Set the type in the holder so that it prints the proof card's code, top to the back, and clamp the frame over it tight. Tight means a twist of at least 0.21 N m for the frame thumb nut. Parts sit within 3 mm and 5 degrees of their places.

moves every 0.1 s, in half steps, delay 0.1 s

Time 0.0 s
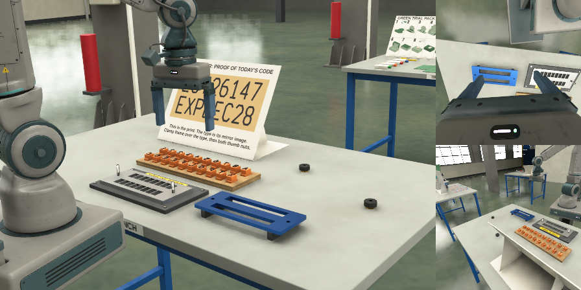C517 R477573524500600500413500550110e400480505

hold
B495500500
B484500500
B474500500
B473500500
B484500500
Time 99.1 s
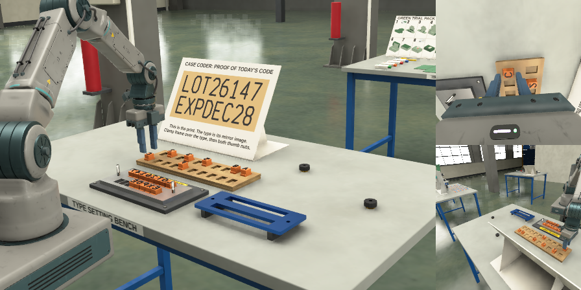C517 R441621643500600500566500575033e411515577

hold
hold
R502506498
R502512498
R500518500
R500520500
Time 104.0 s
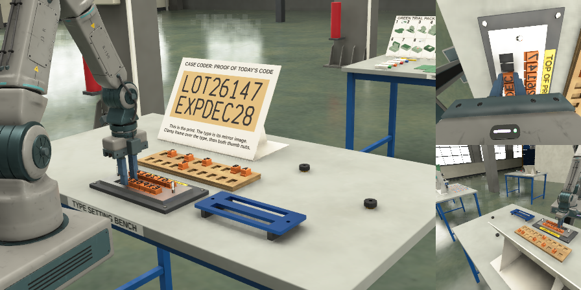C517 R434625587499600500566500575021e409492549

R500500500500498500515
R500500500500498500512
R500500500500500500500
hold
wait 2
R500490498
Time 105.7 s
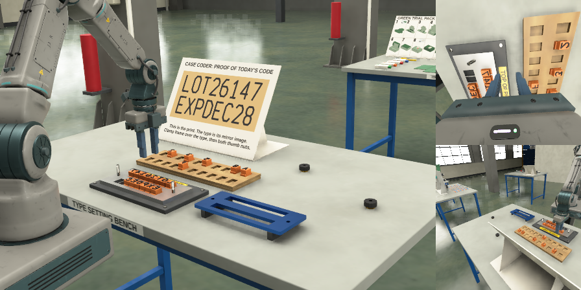C517 R447616620499600500566501575033e412502563

R535502599
R535504595
R533506589
R526512575
R520520555
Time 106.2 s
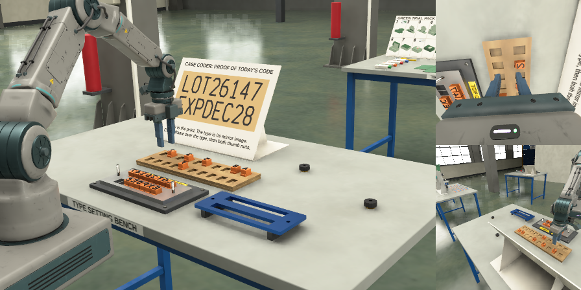C517 R455617643499600500566501575033e417515575

R513524532
R506520514
R500510504
hold
hold
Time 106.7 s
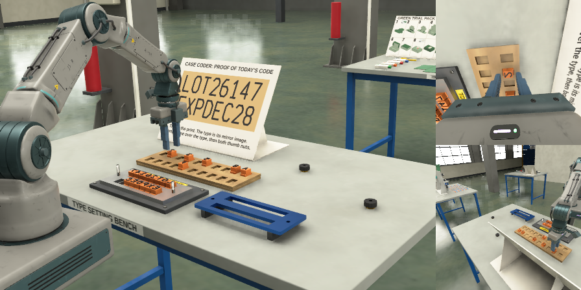C517 R457621649499600500567500575033e419523581

hold
hold
R500506500
R500512500
R500518500
R502520500
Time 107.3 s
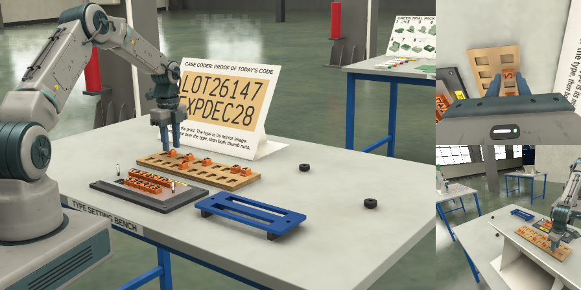C517 R457624649499600500567500575033e420524581

R502518500
R500510500
R500504500
hold
R500500500500500498467
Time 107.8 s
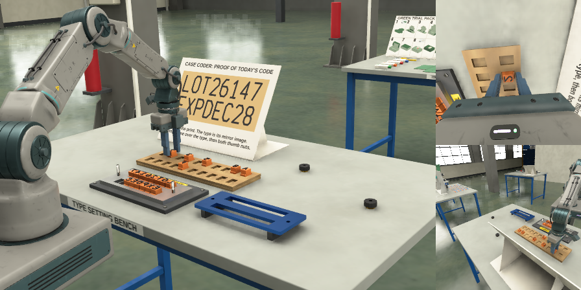C517 R457626649499600500567500575033e420526582

hold
R500500500500500500500
hold
R500500500
hold
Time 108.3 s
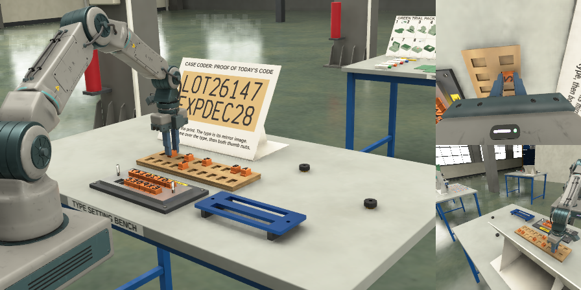C517 R458626649500600500567500575021e420526582

hold
hold
R500488500
R500476498
R498454492
R491442480
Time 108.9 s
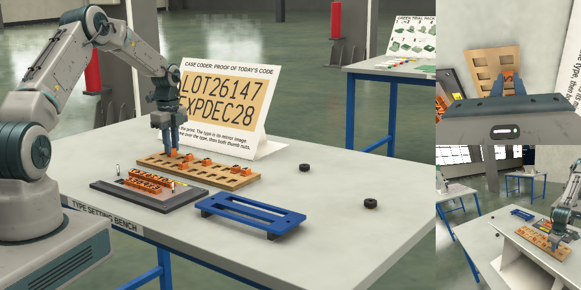C517 R457624649500600500567500575021e419524581

R479446455e487438456
R468464425
R461482407
R457492403
R457498403
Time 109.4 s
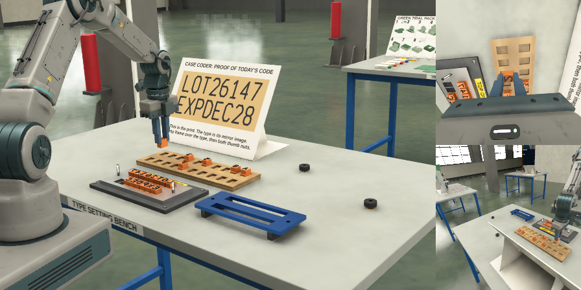C517 R450613632500600501566499575021e413505566

R457500405
R457500403
R457500405
R457500407
R459502411
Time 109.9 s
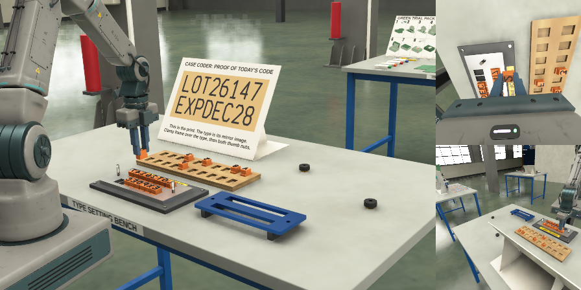C517 R439613609500600501566499575021e408494553

R466506425
R474514443
R485518464
R493516482
R498510494
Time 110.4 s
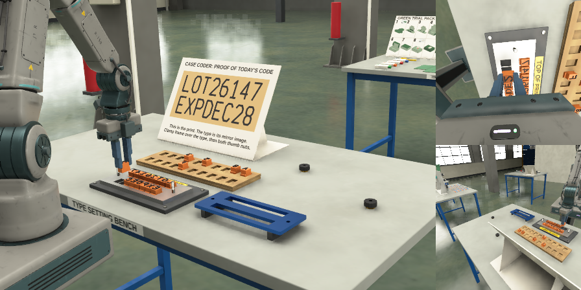C517 R431616591500600500566500575021e405488543

hold
hold
hold
hold
R502512500
R502524500
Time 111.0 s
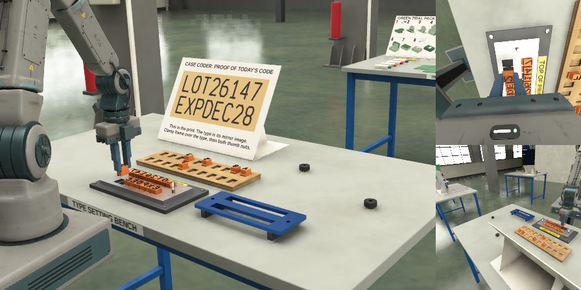C517 R430617590500600500566500575021e405489544

R500526500
R500520500
R500516498
R500514498
R500516500
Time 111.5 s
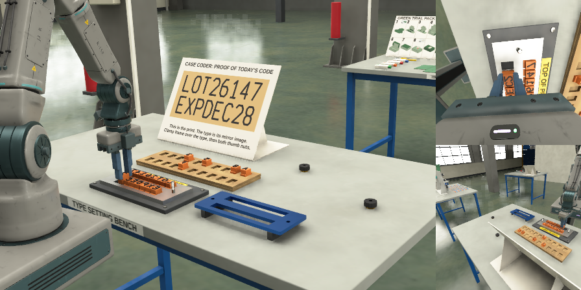C517 R430623590500600500566500575021e406491548

R500516500
R500510500
R500504500
hold
hold
R500502500500500500514
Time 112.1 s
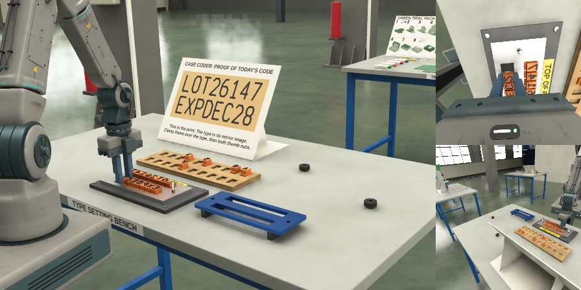C517 R430625590500600500566500575021e407492551

R500502500500500500512
hold
hold
R500498500
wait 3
R500490500
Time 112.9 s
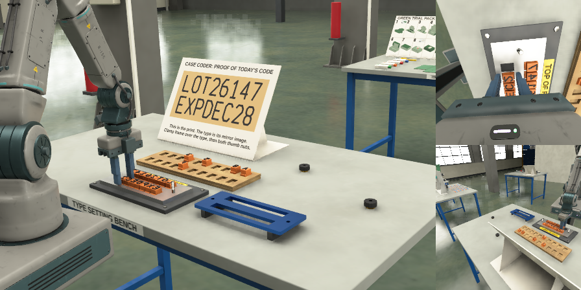C517 R430626590500600500566500575033e407493551

R502478500
R514462504
R532454507
R562464514
R589482519
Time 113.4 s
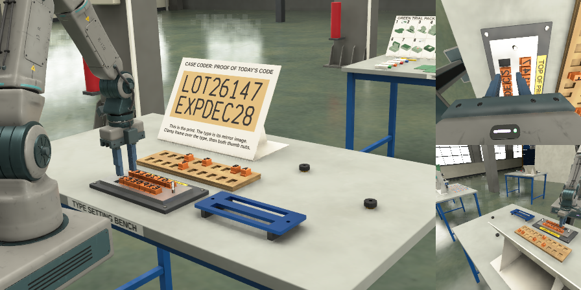C517 R434618591500600500566500575033e407490546

R601494523
R603500523
R601500523
R603500525
R603500525
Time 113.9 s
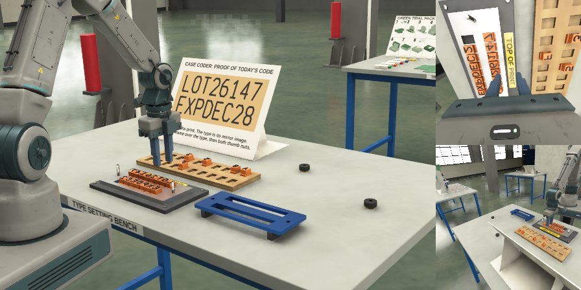C517 R462616598500600500566500575033e421497553

R601500523
R601500523
R601502523
R599504523
R593506521
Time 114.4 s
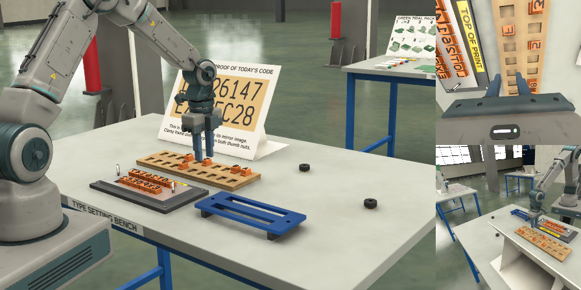C517 R486616603499600500566500575033e432505559

R575512518
R554522514
R532524509
R514520504
hold
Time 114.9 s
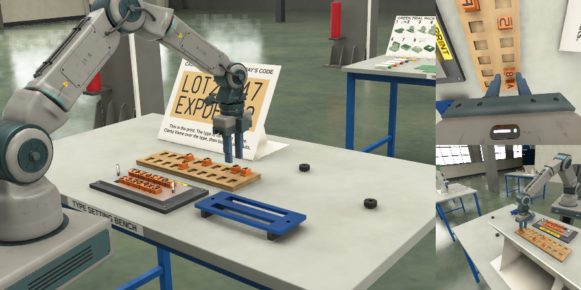C517 R504620607499600500567501575033e444517563

R500502500
hold
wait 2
R498506500
R498514500
R498520500
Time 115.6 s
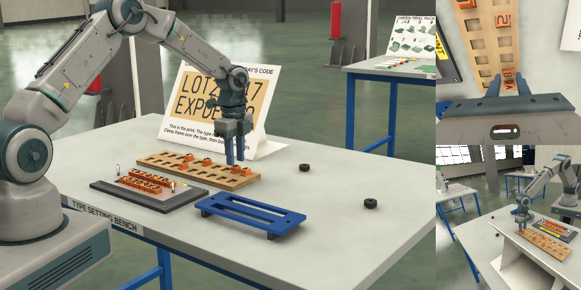C517 R504622607500600500566500575033e444518564

R500520500
R500516500
R500510500
R500504500
hold
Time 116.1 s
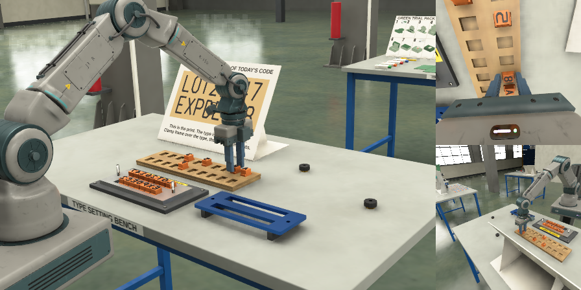C517 R504626607500600500566500575033e445519565

R500500500498500500467
hold
hold
hold
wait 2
R500488500
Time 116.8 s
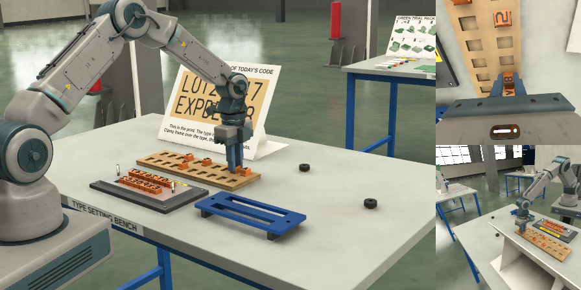C517 R504626607500600499566501575021e445520565

R500474500
R492452498
R478438495
R446446490
R413466485500500500500
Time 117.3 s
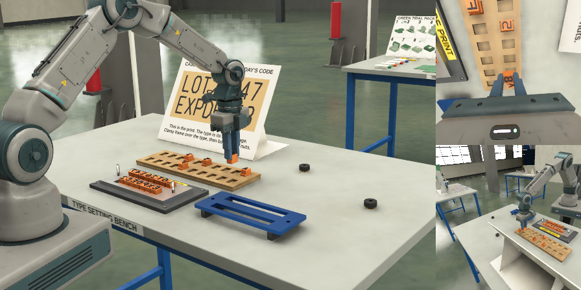C517 R501616607500600500566500575021e442514562

R397484483
R393494481
R393498479
R391500480
R391500482e451462468
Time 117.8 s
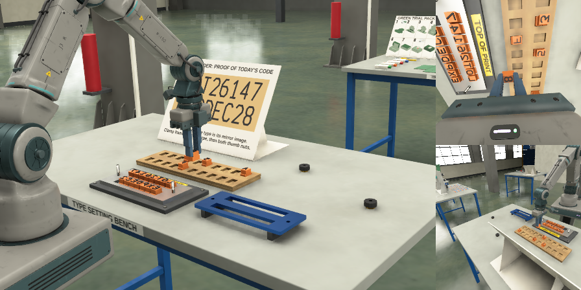C517 R470613602500600500566500575021e422498555

R393500481e455466467
R393498481500500502500e451470470
R393498481
R393500481
R399502481
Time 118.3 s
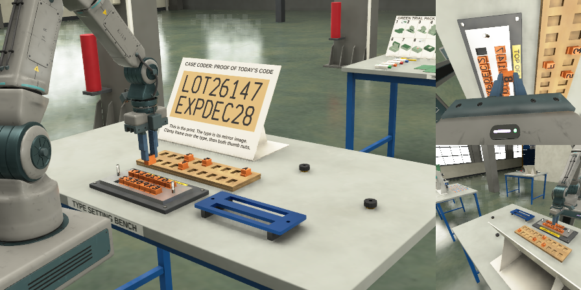C517 R442613597500600500566500575021e409490547

R415508485
R434514490
R460518493
R480516497
R492510498
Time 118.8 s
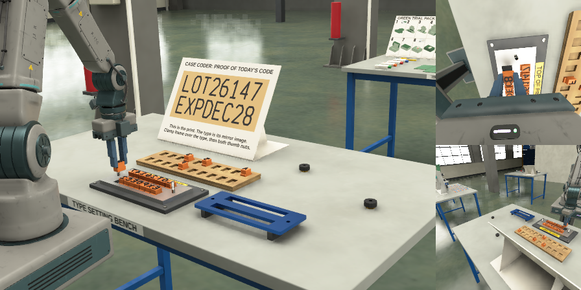C517 R427616594500600500566500575021e403489545

hold
hold
R502500500
hold
hold
hold
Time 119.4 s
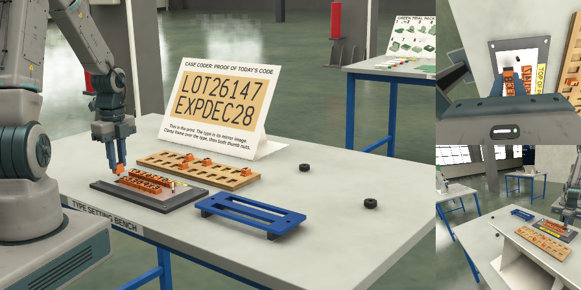C517 R426617594500600500566500575021e403489546

R500512500
R500524500
R500528500
R500522500
R500516498
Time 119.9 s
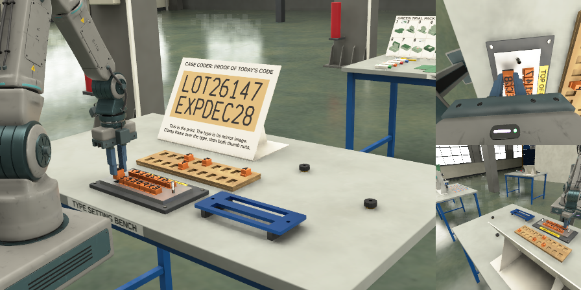C517 R426621594500600499566501575021e404491549

R500514500
R500516500
R500516500
R500510500
hold
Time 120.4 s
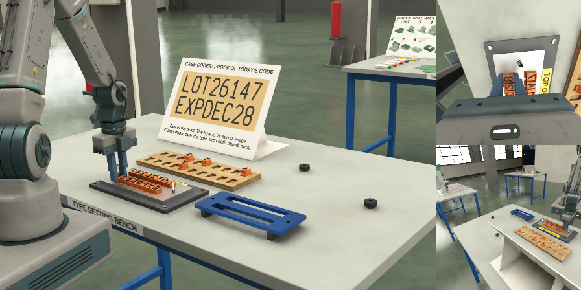C517 R426625594500600500566501575021e405493552

hold
R500500500500500500515
R500500500500500500512
hold
hold
hold
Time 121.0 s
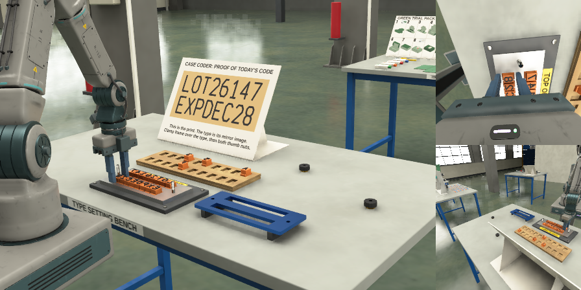C517 R426625594500600500566500575033e405493552

hold
R500490500
R502476498
R506454496
R516440487
R545450469
R574472450500500500540
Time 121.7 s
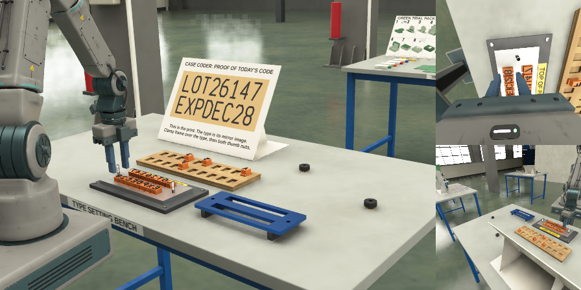C517 R428617593500600500566500575033e404489545

R592490441500500500540
R592498437500500500540
R590500437500502500540
R592500437500502500540
R592500437498500498540
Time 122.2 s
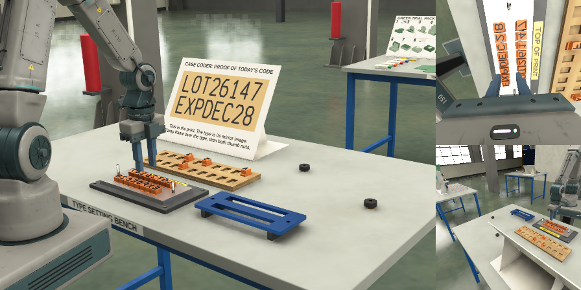C517 R452613576499600500567500575034e414487537

R590500437498500498540
R590500437500500500537
R592500437500500500500
R590500437
R590500437
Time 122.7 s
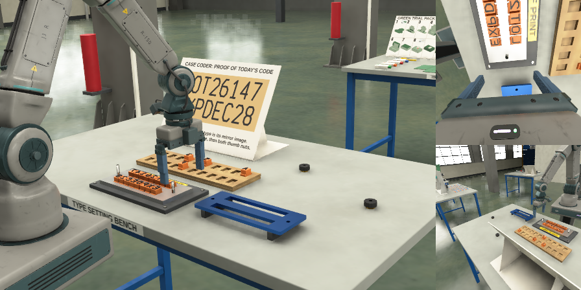C517 R474613561499600500566500575110e423488535

R590500437
R590500437
R588502439
R584504441500502498500
R570514450
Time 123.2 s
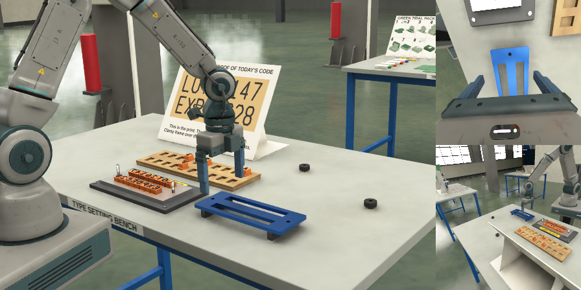C517 R500613543500600500567500575110e440494532

R553522462
R529526479498500500500
R512522492
R502512498
hold
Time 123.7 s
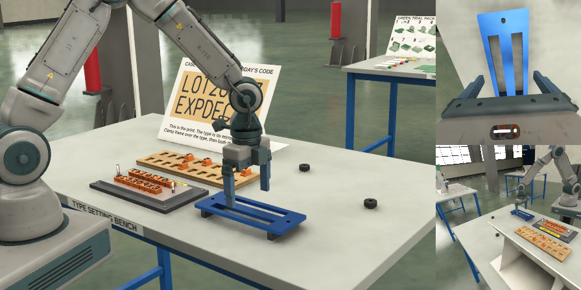C517 R509618536499600500567501574110e447499532

hold
R500500502
hold
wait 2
R498514502
R498528504500498500500
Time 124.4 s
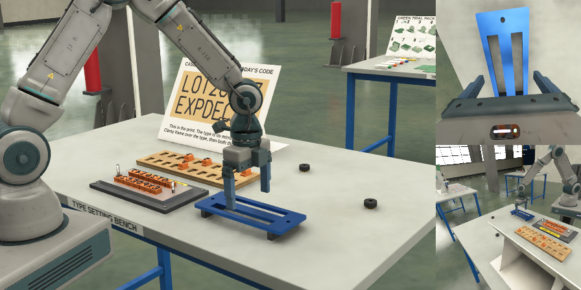C517 R509620536500600500567500574110e448499532

R498534504
R498530500
R498520498
R500512500
hold
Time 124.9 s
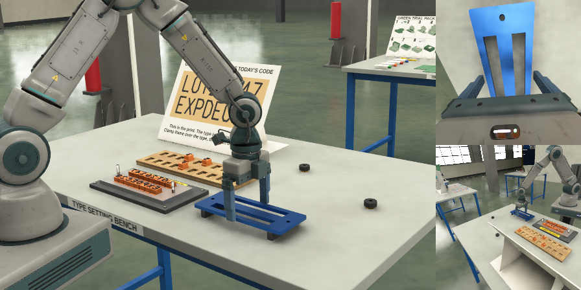C517 R509627537500600500566500575110e452502534

hold
R500500500500500500460
R500500500500500500460
R500500500500500500460
R500500500500500500490
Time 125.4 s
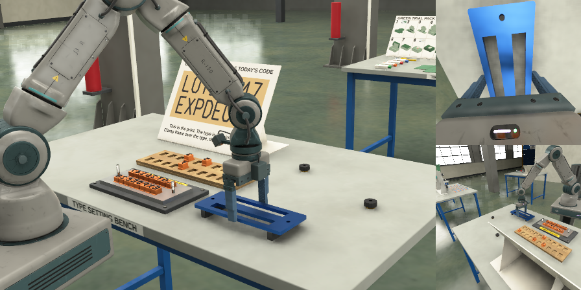C517 R509627537500600500567500575099e452502534

R500500500500500500490
R500500500500500500490
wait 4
R500488500
R500472500
R494446504
R484428515
R455434535
R430456554
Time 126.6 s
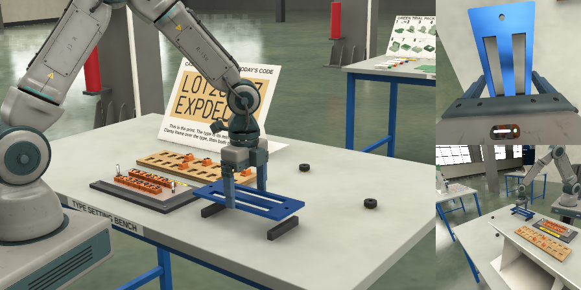C517 R508617538500600500566500575099e445497532

R414478565
R410490569
R410496569502500500500
R408498569
R408498569
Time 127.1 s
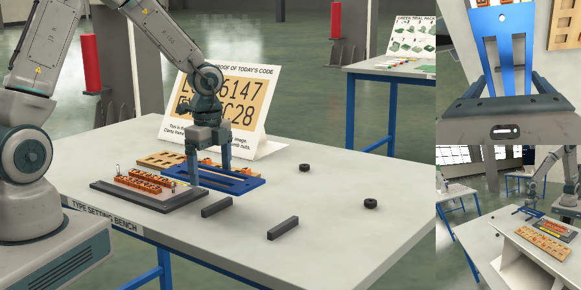C517 R486611554500600500567500575099e429490534

R408498571
R410498571
R410498569
R410500567
R414502565
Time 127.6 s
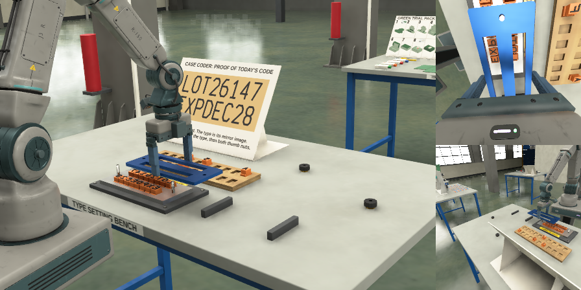C517 R462611573500600500567500575099e416488537

R426508556
R441514544e489506518
R465516527
R484516513
R494508504
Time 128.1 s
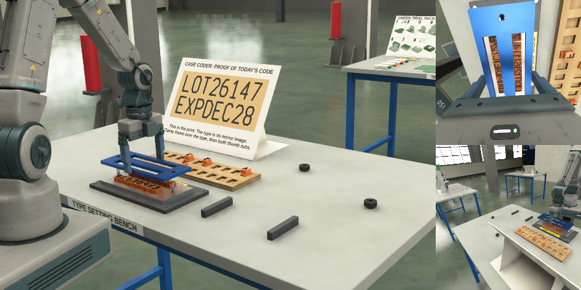C517 R445615586500600499566500575099e411489543

hold
R500498500
hold
hold
hold
R502502498
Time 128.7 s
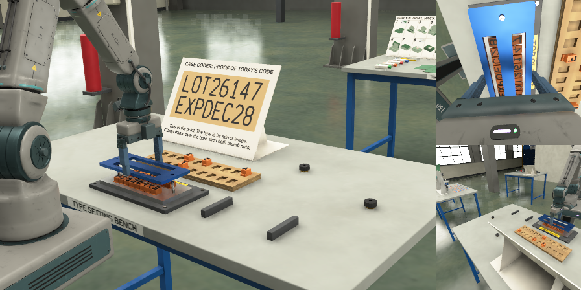C517 R444616587500600500566500575099e411489543

R502506500
R500508500
R500508500
R500512498
R500514500
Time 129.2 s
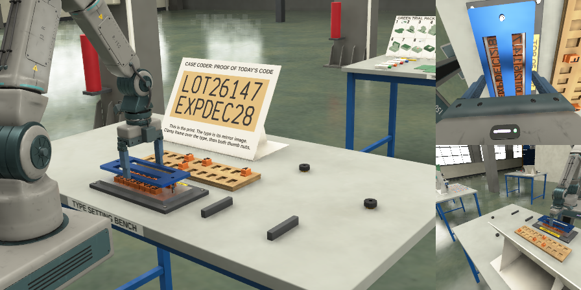C517 R444618587500600500566500575099e412490545

R500510500
hold
hold
hold
R500504500
R500512500
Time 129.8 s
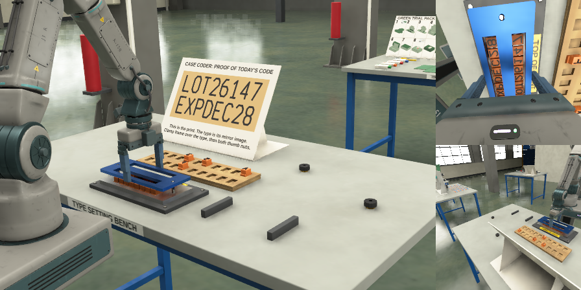C517 R444620587500600500566500575099e412491547

R500516500
R500514500
R500514500
R500516500
hold
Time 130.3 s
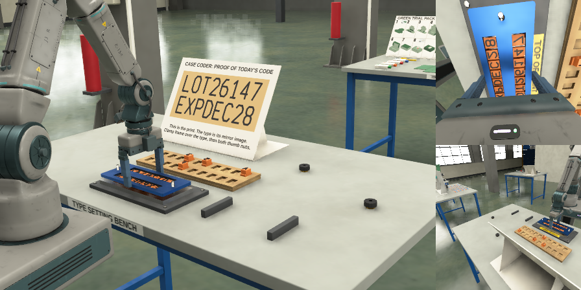C517 R444624587500600500566500575099e414493549

R500516500
hold
hold
R502508502
R504502502
